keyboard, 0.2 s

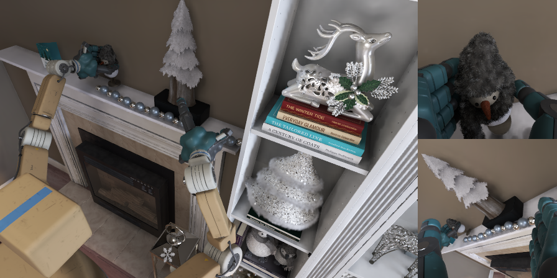R 8 562 726, -4 8 100, 64 76 -3, 156, tips 0 -96 181, 43 93 184, 14 93 184, -14 93 184, -43 93 184. L -476 633 1287, 50 23 83, 81 22 -54, 77, tips 0 53 181, 43 -50 184, 14 -50 184, -14 -50 184, -43 -50 184. Camera 2107, 5 66 75, 100 -8 0

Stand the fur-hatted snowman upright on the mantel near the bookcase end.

R> d1 s1 L> r10 s1 x18 thumb 0 -2 0 index 0 2 0 middle 0 1 0 ring 0 2 0 little 0 1 0
